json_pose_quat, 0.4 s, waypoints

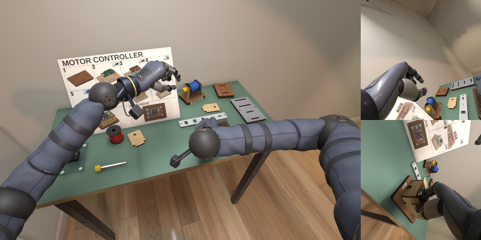R 473 -222 67, 8 -58 -81, 99 9 3, 1, tips 15 39 124, 23 55 125, 7 54 125, -10 42 56, -22 41 51. L 597 -114 243, 35 -68 -64, -29 57 -77, 5, tips 15 -32 124, 15 -62 126, 6 -44 74, -10 -40 66, -21 -39 60. Base. Head -14 46. Camera 129 -19 559, 68 -16 -71, -23 -97 0
{"right": {"position": [0.473, -0.222, 0.067], "rotation": [0.239, 0.644, 0.700, -0.196], "gripper": 0.001, "thumb": [0.015, 0.039, 0.124], "index": [0.023, 0.055, 0.125], "middle": [0.007, 0.054, 0.125], "ring": [-0.010, 0.042, 0.056], "little": [-0.022, 0.041, 0.051]}, "left": {"position": [0.597, -0.114, 0.243], "rotation": [0.101, -0.210, 0.881, -0.411], "gripper": 0.005, "thumb": [0.015, -0.032, 0.124], "index": [0.015, -0.062, 0.126], "middle": [0.006, -0.044, 0.074], "ring": [-0.010, -0.040, 0.066], "little": [-0.021, -0.039, 0.060]}, "base": [0.000, 0.000, 0.000], "head": [-0.236, 0.796]}

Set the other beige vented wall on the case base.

{"right": {"position": [0.473, -0.222, 0.064], "thumb": [0.017, 0.054, 0.118], "index": [0.022, 0.048, 0.122], "middle": [0.006, 0.046, 0.121], "ring": [-0.010, 0.043, 0.056], "little": [-0.021, 0.041, 0.051]}, "left": {"rotation": [0.098, -0.212, 0.882, -0.409], "index": [0.015, -0.061, 0.126], "middle": [0.006, -0.043, 0.073], "ring": [-0.010, -0.040, 0.067]}, "base": [0.000, 0.000, -0.001]}
